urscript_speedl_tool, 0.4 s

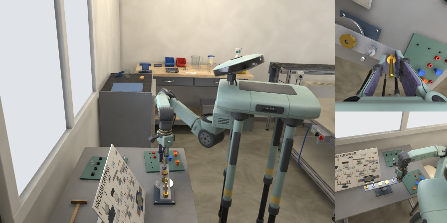R 12 742 1249, 0 100 0, -44 0 90, 20. Base. Camera 860, 1 36 93, 100 -4 0

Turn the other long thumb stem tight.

speedl(in_tool([0.001, 0.001, 0.000, 0.00, 0.00, 2.06]), a=5)
rq_move(255)
set_base([0.000, 0.000, 0.000])
